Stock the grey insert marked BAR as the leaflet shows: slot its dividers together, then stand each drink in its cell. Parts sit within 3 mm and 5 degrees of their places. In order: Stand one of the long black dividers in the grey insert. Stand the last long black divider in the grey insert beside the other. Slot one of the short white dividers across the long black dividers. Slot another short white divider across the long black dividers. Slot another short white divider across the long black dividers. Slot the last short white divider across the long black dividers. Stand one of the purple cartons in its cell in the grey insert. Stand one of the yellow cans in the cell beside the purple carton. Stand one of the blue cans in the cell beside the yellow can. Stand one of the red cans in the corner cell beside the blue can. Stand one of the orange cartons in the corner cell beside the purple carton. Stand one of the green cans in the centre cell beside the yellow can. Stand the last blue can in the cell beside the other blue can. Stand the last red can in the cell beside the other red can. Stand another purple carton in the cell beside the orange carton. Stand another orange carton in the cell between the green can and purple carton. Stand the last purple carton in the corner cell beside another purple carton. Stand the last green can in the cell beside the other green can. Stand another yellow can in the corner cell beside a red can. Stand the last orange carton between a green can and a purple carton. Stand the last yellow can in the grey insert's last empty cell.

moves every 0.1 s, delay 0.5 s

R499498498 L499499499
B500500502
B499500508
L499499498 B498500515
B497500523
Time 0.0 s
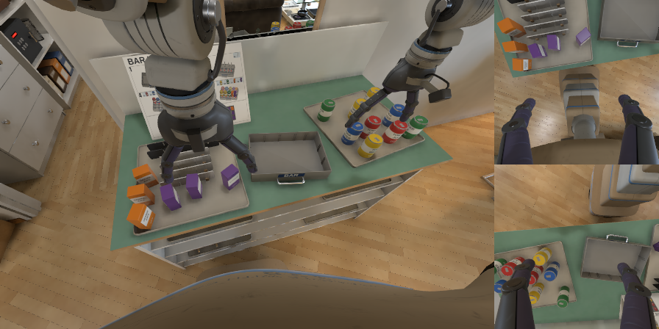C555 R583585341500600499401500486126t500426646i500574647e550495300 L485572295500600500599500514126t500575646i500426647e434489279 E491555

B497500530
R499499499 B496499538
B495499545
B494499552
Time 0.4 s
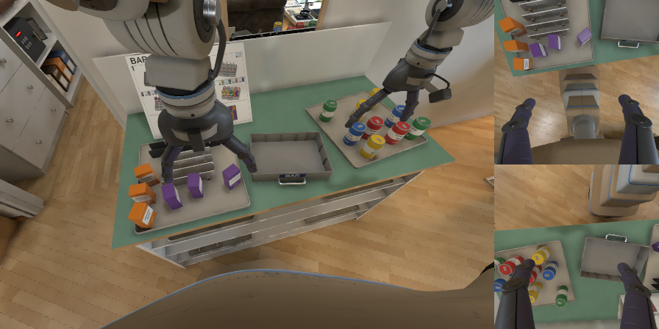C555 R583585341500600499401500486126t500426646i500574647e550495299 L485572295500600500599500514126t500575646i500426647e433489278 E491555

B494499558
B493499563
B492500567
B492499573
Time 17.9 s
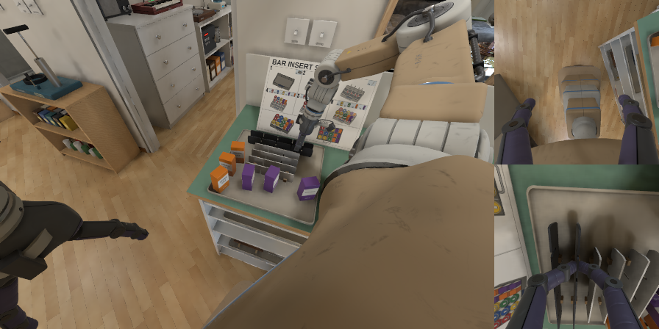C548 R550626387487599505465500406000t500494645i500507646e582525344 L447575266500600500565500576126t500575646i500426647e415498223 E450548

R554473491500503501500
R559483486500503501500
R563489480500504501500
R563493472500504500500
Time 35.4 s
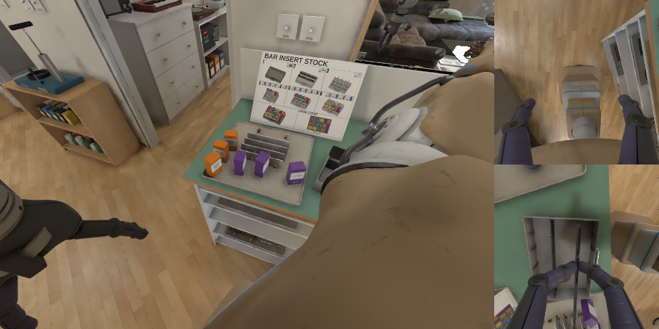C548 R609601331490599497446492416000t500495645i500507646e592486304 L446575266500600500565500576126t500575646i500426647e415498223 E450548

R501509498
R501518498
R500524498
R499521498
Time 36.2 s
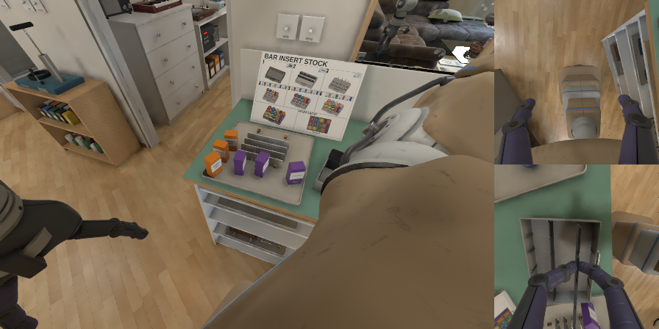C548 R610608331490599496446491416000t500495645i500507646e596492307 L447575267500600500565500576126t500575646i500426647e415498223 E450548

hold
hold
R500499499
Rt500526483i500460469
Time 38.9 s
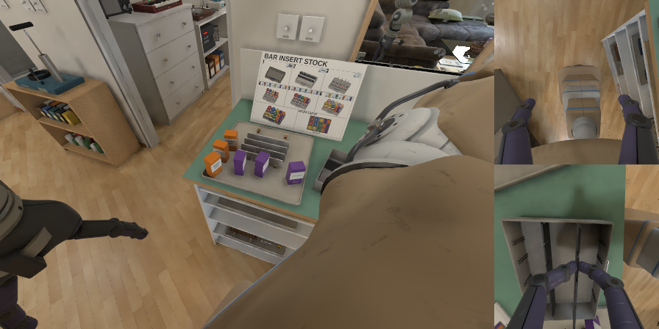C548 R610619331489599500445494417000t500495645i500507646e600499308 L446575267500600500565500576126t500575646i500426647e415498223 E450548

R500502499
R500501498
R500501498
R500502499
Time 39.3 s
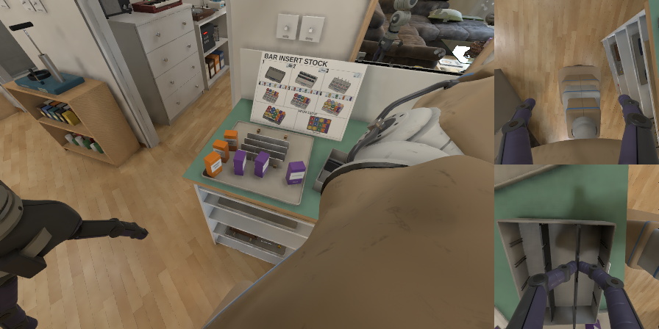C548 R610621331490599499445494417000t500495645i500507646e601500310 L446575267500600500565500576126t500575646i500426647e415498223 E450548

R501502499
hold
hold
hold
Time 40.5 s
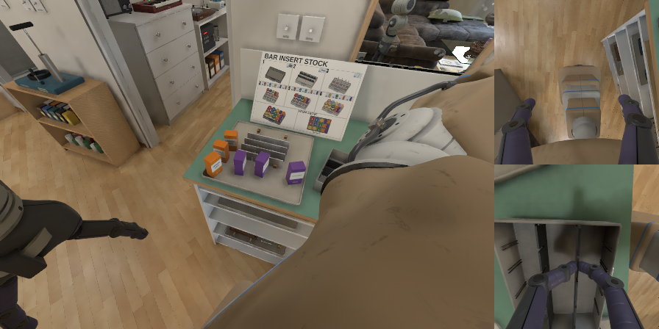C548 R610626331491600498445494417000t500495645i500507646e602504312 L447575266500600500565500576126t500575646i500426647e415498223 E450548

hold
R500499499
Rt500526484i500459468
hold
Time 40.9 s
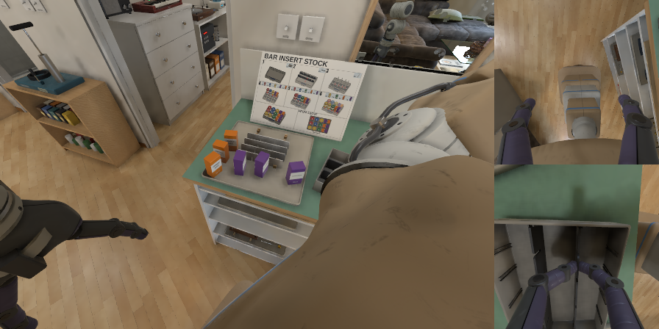C548 R610629331491600499444494417000t500495645i500507645e603507313 L447575266500600500565500576126t500575646i500426647e415498223 E450548

hold
Rt500522487i500464474
Rt500510495i500483491
Rt500499500i500501500
Rt500497500i500502500
Rt500496500i500504500
Rt500496500
hold
Rt500497500
Rt500497500i500501500
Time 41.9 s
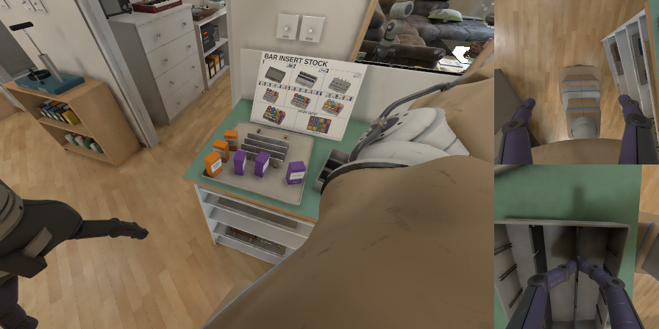C548 R610629331491600499444494417000t500493645i500510646e603507313 L447575267500600500565500576126t500575646i500426647e415498223 E450548

R500492499t500497501
R500484499i500501501
R493474506500499499500
R483467518
R471470530500497499500
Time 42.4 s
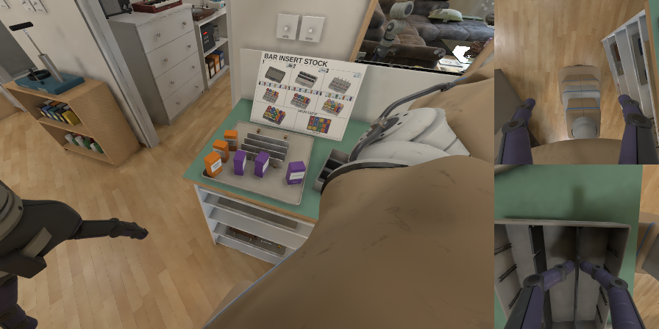C548 R610630331491600499444494417008t500488645i500512646e603507313 L446575267500600500565500576126t500575646i500426647e415498223 E450548

R460479541500496499500
R451488547501496499500
R446495548501495499500
R441498544501495499500
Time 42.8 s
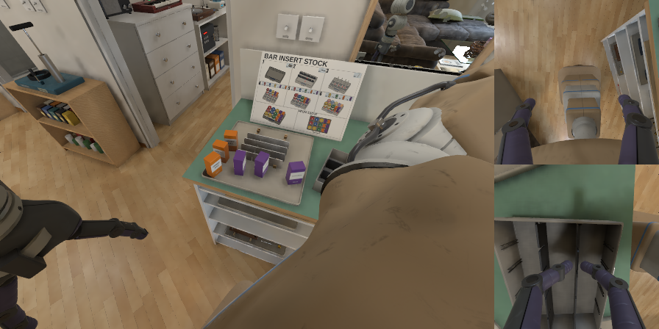C548 R608621334492600499445495417011t500486646i500514647e598499312 L446575266500600500565500576126t500575646i500426647e415498223 E450548

R437498540501496499500
R434498535501496499500
R434498530501495499500
R434498526502495499500e468519533
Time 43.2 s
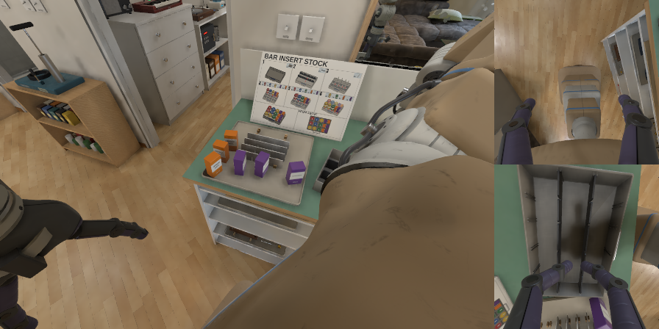C548 R590614352494600499450496414011t500486646i500514647e591497322 L447575267500600500565500576126t500575646i500426647e415498223 E450548

R437498521502495499500e460512529
R440499517502495499500e454508525
R446502513501496500500e454505519
R461506507501497501500
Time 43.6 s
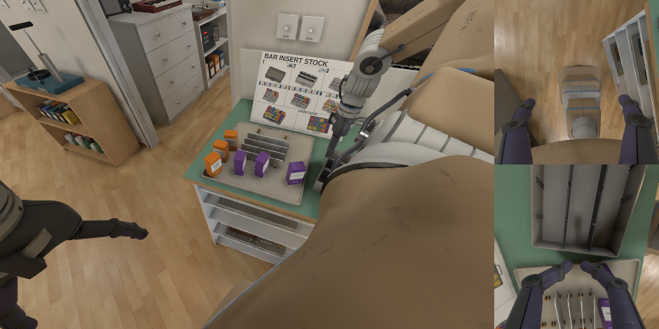C548 R563614369497600498456497410011t500486646i500514647e582505336 L447575266500600500565500576126t500575646i500426647e415498223 E450548

R477508503501498501500
R489504501
hold
hold
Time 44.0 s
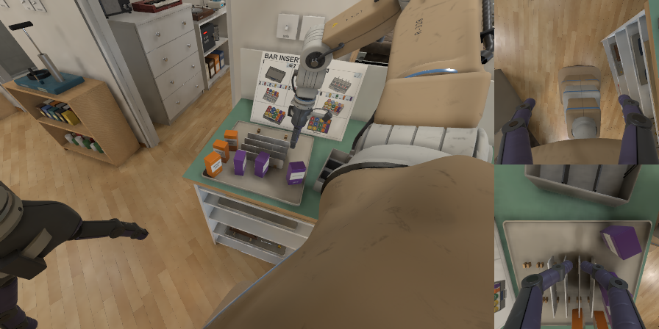C548 R537614379500600499462500408011t500486646i500514647e564508347 L447575266500600500565500576126t500575646i500426647e415498223 E450548

hold
hold
hold
hold
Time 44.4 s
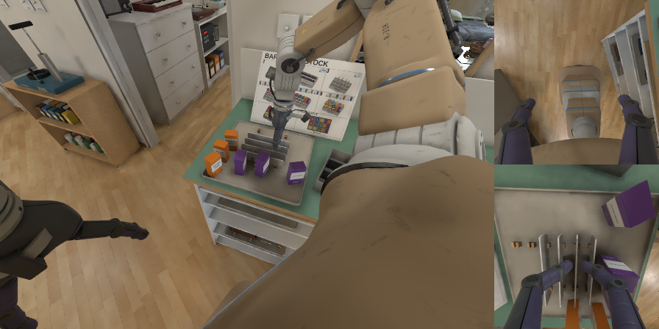C548 R528618380500600500464500407011t500486646i500514647e558510349 L447575266500600500565500576126t500575646i500426647e416498223 E450548

hold
R501511498500499499500
R501522498
R501522498
R501516498
R501510498
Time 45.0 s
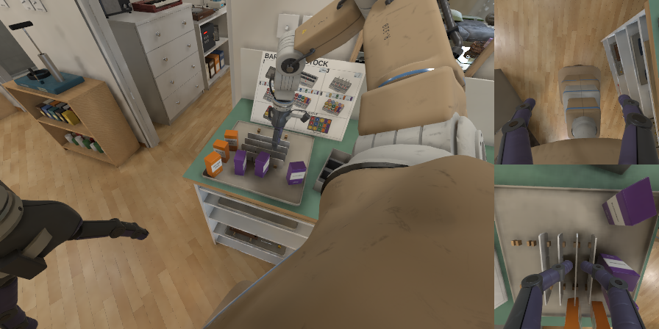C548 R528618380500600500464500407011t500486646i500514647e558510349 L447575266500600500565500576126t500575646i500426647e416498223 E450548

R500505498t500505500i500494500
hold
R500499499t500505500i500494500
Rt500505500i500494500
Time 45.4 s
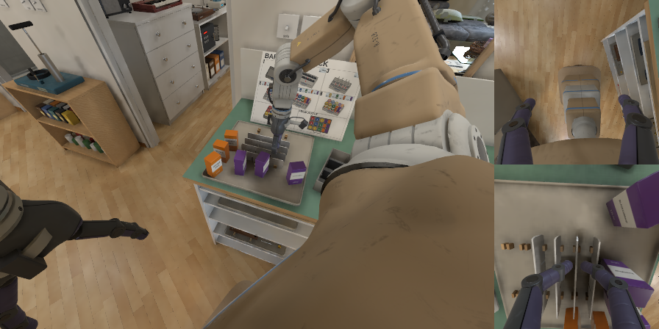C548 R529626380501600499464500407011t500486646i500514647e555516351 L447575266500600500565500576126t500575646i500426647e416498223 E450548

Rt500503500i500497499
Rt500511495i500482491
R500497498t500521487i500467478
R500490498t500529480i500458467
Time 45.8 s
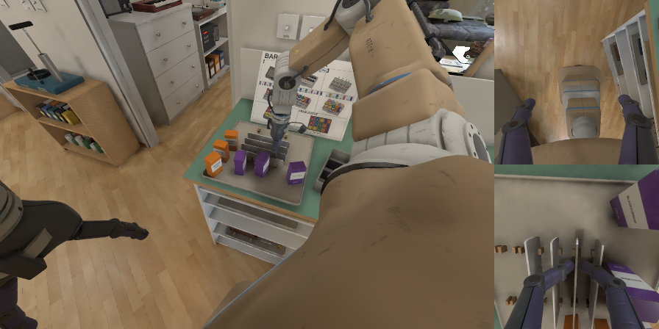C548 R528629380500600500464500407003t500490646i500509647e555517352 L447575266500600500565500576126t500575646i500426647e416498223 E450548

R500480499i500459468
R500464499
R503451498500499500500t500527482
R512446495500494500500i500458468
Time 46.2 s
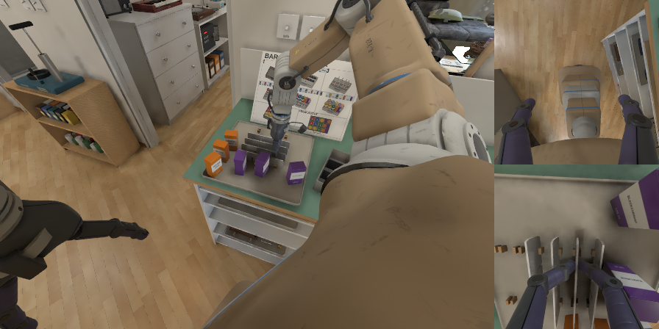C548 R528629380500600500464500407000t500492646i500507647e555517352 L447575266500600500565500576126t500575646i500426647e416498223 E450548

R525450492499487500500
R545466487498478500500
R560484483498470500500
R567495480498466500500e535489474
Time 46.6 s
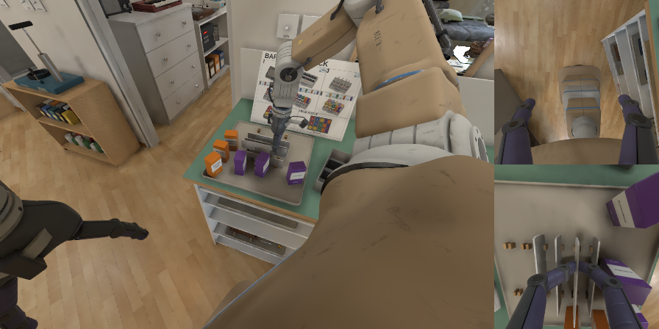C548 R528618380500600500465500406000t500494645i500506646e559508348 L447575266500600500565500576126t500575646i500426647e416498223 E450548

R569498479498465500500
R568498480497465499500
R566499480497465499500
R566503481498466499500
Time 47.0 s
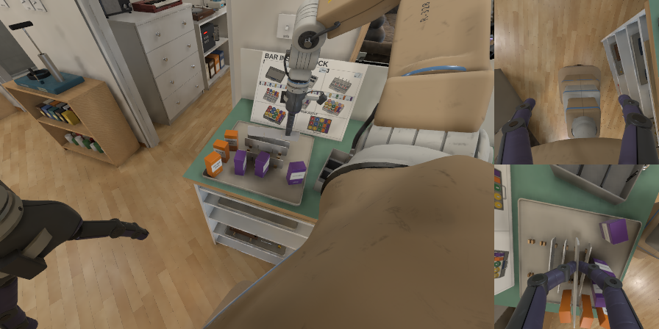C548 R542601377499600499488499401000t500494645i500506646e575500337 L447575266500600500565500576126t500575646i500426647e416498223 E450548

R565508481498467499500
R560516482499469499500
R550522485499474498500
R531522490499483498500
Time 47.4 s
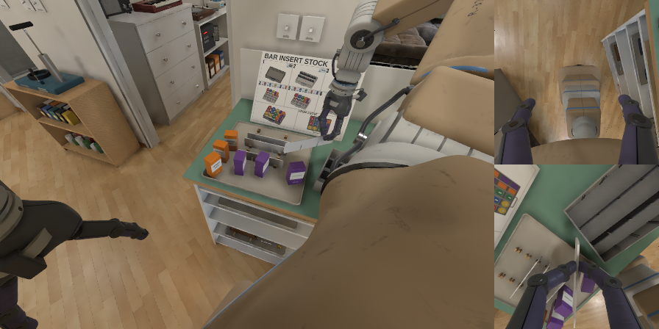C548 R571601369500600496539496408000t500494645i500506646e584495326 L447575266500600500565500576126t500575646i500426647e415498223 E450548

R515519494500491499500
R505510497
hold
hold
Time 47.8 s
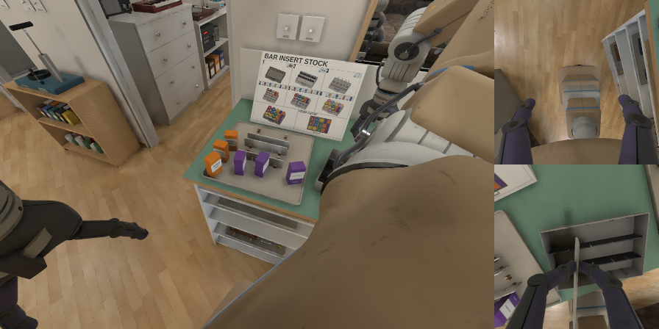C548 R598607361502600494576494436000t500494645i500506646e588497324 L447575266500600500565500576126t500575646i500426647e415498223 E450548

hold
hold
hold
hold
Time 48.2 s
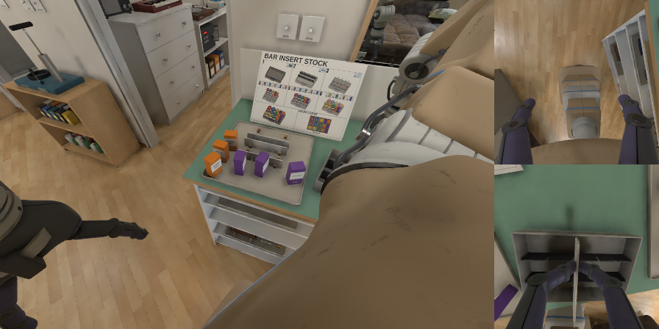C548 R604614359504600494584493446000t500494645i500506646e589500326 L446575266500600500565500576126t500575646i500426647e415498223 E450548

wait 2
R499500498
R498501498499500499500
R497502498
R499503498
R500504499
R500504499
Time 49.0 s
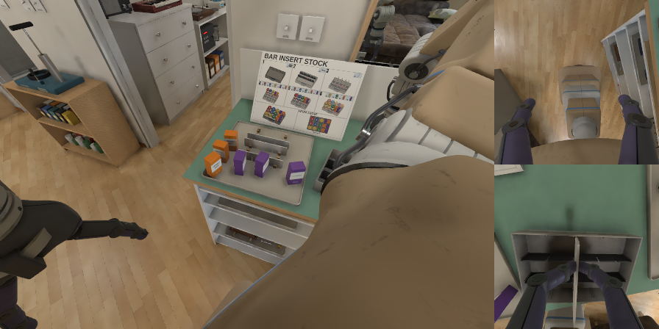C548 R604614359504600494583493445000t500494645i500506646e589500326 L447575266500600500565500576126t500575646i500426647e415498223 E450548

R500504498
R500504498
R500504499
R500504499
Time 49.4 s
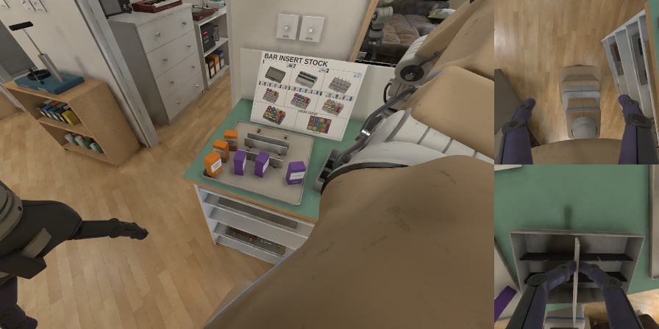C548 R603615359505600493583492445000t500494645i500506646e589502327 L447575266500600500565500576126t500575646i500426647e415498223 E450548

R500504498
R500503498
R500503499
R500502499
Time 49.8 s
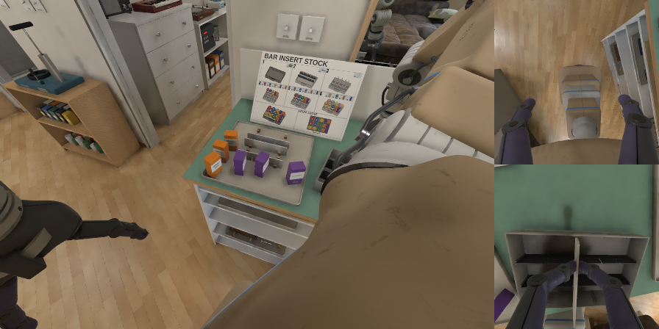C548 R603618359505600493583492445000t500494645i500506646e590503328 L447575266500600500565500576126t500575646i500426647e415498223 E450548

R500502499
R500501499
R500501498
R500501498
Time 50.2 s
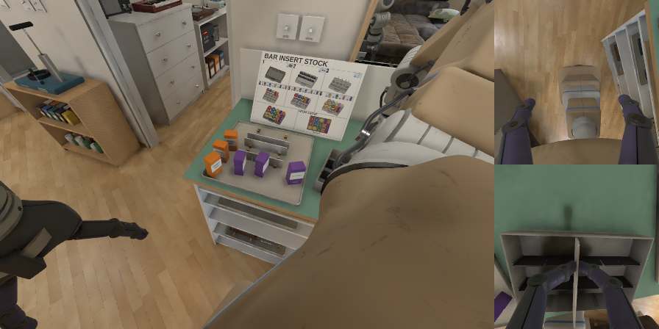C548 R603620359505600493583492445000t500494645i500506646e590505329 L447575266500600500565500576126t500575646i500426647e415498223 E450548

R500501499
R500501499
R500501498
R500501498t500526483i500458467
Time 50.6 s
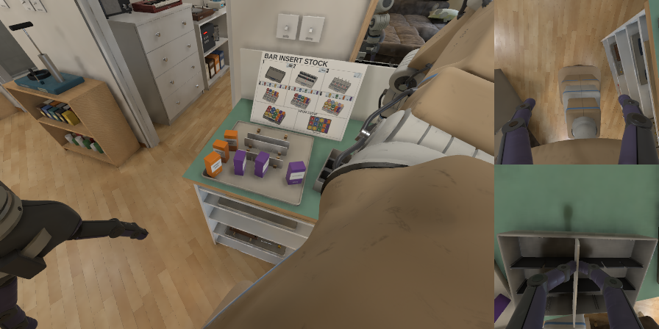C548 R603622359505600493583492445000t500494645i500506646e590506330 L447575266500600500565500576126t500575646i500426647e415498223 E450548

hold
R500498499
hold
hold
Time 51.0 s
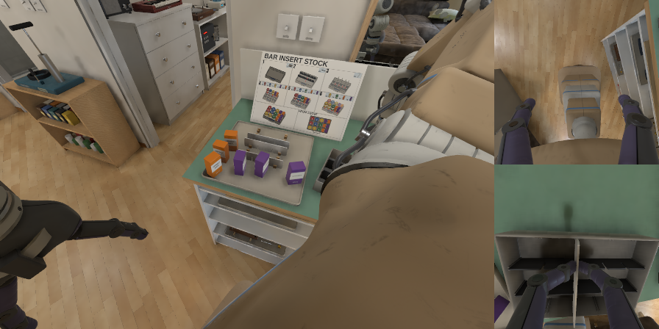C548 R603623359505600493583492445000t500494645i500506646e591507330 L447575266500600500565500576126t500575646i500426647e415498223 E450548

R500502499
R500507499
R500510498
R500510498
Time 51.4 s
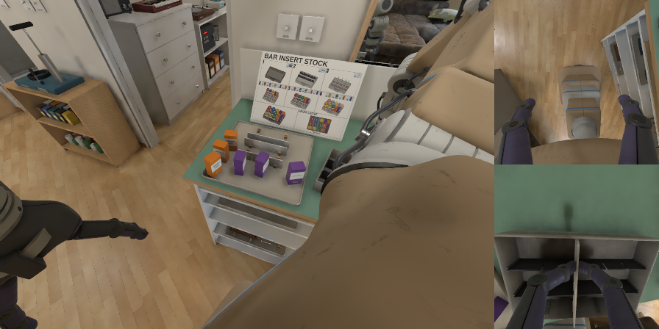C548 R603623359505600493583492445000t500494645i500506646e591507330 L447575266500600500565500576126t500575646i500426647e415498223 E450548

R500508499
R500506499
R500503498
hold
hold
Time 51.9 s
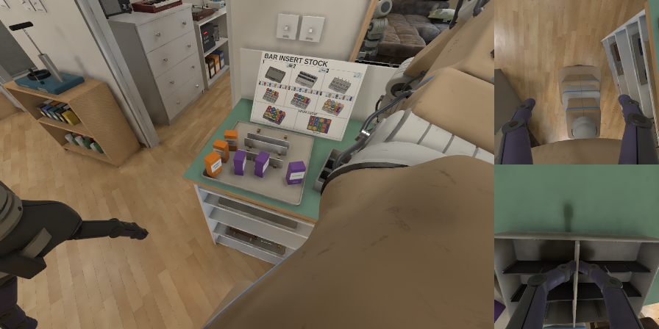C548 R603627359505600493583492445000t500494645i500506646e591510332 L447575266500600500565500576126t500575646i500426647e415498223 E450548

R500499499
hold
hold
hold
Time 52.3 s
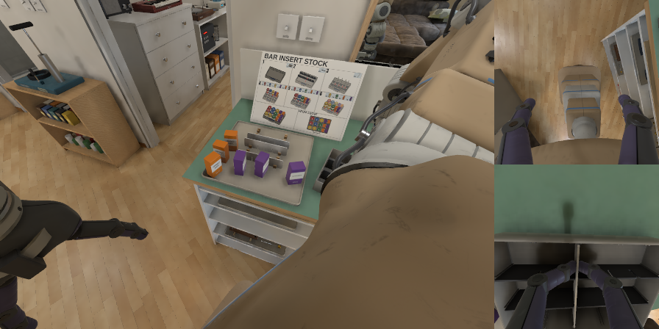C548 R603630359505600493583492445000t500494645i500506646e591512332 L447575266500600500565500576126t500575646i500426647e415498223 E450548

hold
R500498499
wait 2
Rt500525483i500459467
Rt500516491i500472483
Rt500502499i500495498
Rt500497500i500503500
Rt500496500i500505500
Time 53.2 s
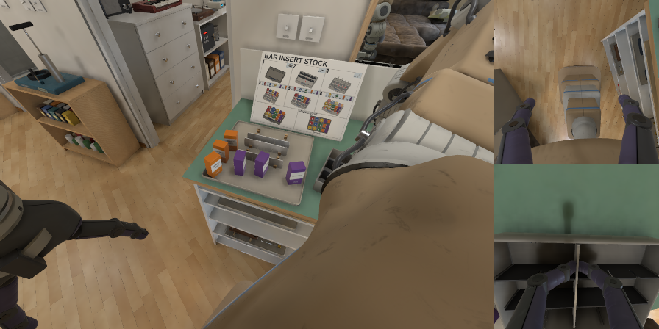C548 R603630359505600493583492445000t500493645i500506646e591512332 L447575266500600500565500576126t500575646i500426647e415498223 E450548

Rt500494500i500507500
Rt500494500i500506500
Ri500504500
Rt500499501i500501500
R500496498
R500489498
R498480499500501500500
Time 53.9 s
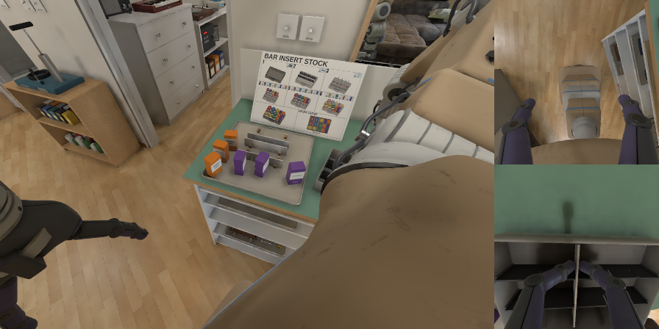C548 R603630359505600493583492445008t500488645i500512647e591512332 L447575266500600500565500576126t500575646i500426647e415498223 E450548

R492467502500505500500
R479464507501511500500
R460473515501522501500
R445485521501530501500
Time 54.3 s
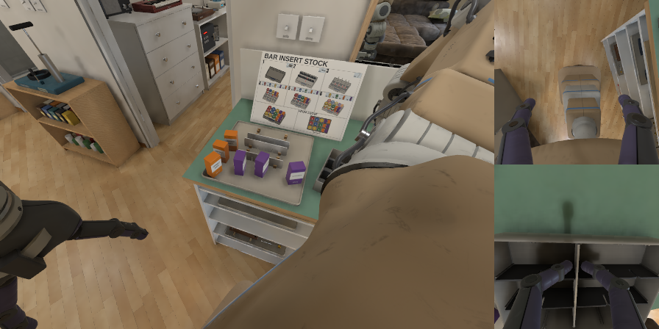C548 R603629359505600493583492446012t500486646i500515647e591510332 L447575266500600500565500576126t500575646i500426647e415498223 E450548

R439494524502533501500
R438498524502534501500
R439498523502534501500
R438498523502534500500
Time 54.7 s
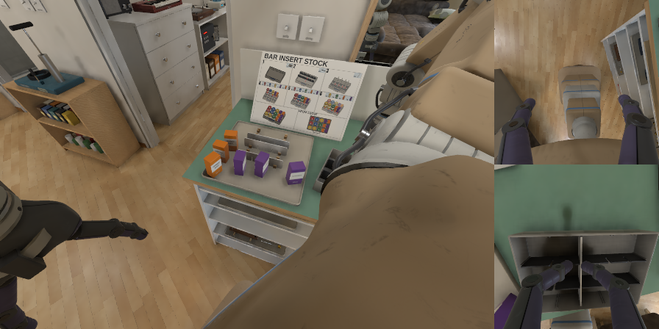C548 R596616362504600493576492435012t500486646i500514647e589502329 L446575266500600500565500576126t500575646i500426647e415498223 E450548

R440498523503532500500
R440499523503533500500e462513526
R443500522503531500500
R449504518502526500500
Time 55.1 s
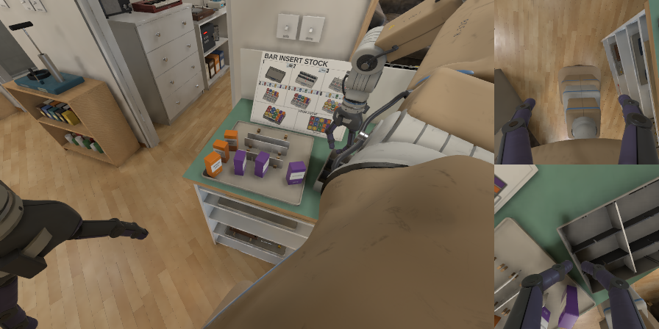C548 R570614373500600495536495407012t500486646i500514647e585509336 L447575266500600500565500576126t500575646i500426647e415498223 E450548

R464507511502517501500
R480506506502509501500
R492502502
R497499500
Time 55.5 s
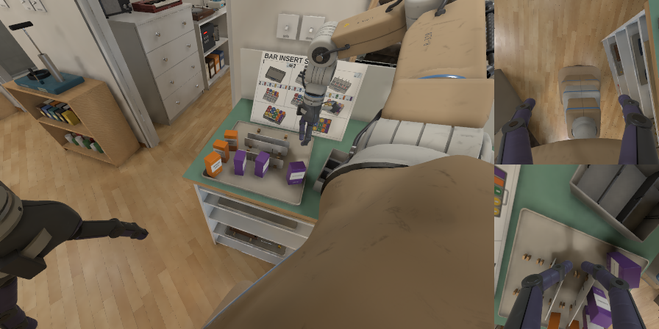C548 R545614383500600498487498401012t500486646i500514647e570515347 L447575266500600500565500576126t500575646i500426647e415498223 E450548

R499498499500500501500
hold
hold
hold
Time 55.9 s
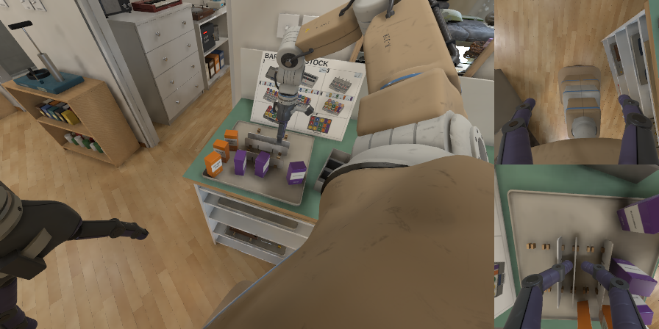C548 R532618388501600499464500407012t500486646i500514647e560517351 L447575266500600500565500576126t500575646i500426647e416498223 E450548

hold
hold
R501509498501500500500
R501520499
